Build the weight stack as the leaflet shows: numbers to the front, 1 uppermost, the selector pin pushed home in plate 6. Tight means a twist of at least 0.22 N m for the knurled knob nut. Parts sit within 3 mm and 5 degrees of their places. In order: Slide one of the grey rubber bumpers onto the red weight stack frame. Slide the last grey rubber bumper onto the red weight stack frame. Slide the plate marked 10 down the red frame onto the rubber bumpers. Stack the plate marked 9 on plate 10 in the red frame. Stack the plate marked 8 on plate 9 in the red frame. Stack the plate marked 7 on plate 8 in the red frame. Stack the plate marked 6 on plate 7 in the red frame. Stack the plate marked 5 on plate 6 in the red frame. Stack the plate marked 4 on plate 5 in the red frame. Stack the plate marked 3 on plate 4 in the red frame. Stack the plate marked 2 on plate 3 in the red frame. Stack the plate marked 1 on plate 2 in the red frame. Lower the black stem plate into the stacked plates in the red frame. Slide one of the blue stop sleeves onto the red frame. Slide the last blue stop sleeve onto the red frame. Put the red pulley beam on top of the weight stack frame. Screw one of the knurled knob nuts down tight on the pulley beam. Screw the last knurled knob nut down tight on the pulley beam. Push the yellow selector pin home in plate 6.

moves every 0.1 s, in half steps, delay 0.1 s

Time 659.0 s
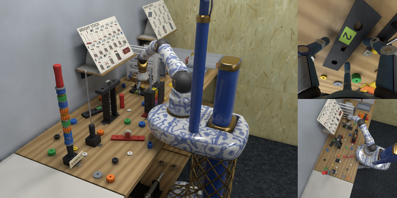C527 R489735726500600500547500588085t500446647i542524647m458524647e521630663

R498510498t500509500i490493500m499501500
Rt500512500i490493500
Rt500508500i490492500
R498504496t500498500i489491499
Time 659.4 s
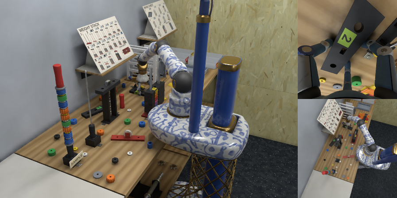C527 R489738726500600500547500588072t500454647i535523647m463523647e520632663

R500504496i489490499
R501504494t500503499i496494498m501498499
Rt500514498i487489495m513492498e506502503
Rt500523494i477483489m524485493
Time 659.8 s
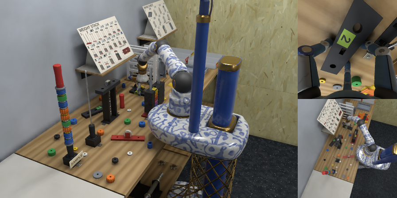C527 R489738726499600501547499588072t500454647i532522648m460524647e520631663

Rt500528492i469478484m530482489
Rt500528492i476478487m522482491
Rt500527492i484478490m513482494
Ri489477491m507482495
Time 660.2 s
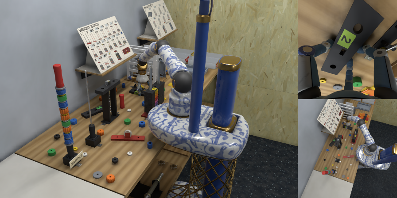C527 R489738726499600500547500589053t500457646i518521644m477521644e521632664

Ri489476491m507481495
Ri490475491m506480495
hold
Ri491475492m506481495
Ri492475492m505481495
hold
Ri494475493m504481496
hold
Ri495474493m503481496
hold
